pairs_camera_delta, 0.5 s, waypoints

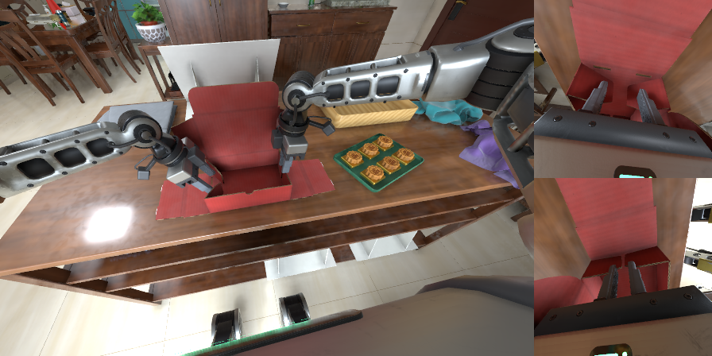R 50 -37 511, -7 64 76, 19 76 -62, 19. L -160 8 503, 39 49 78, -19 -79 58, 53. Base. Head -12 50. Camera 439, 0 -64 -77

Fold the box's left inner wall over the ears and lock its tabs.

R: position x=+1 y=+4 z=+4 rotation rx=-0.3 ry=+0.3 rz=-0.1 grip=+1 | L: position x=-113 y=+16 z=-12 rotation rx=-4.2 ry=-8.1 rz=+6.7 grip=-1 | head pan=+0.1 tilt=+0.0
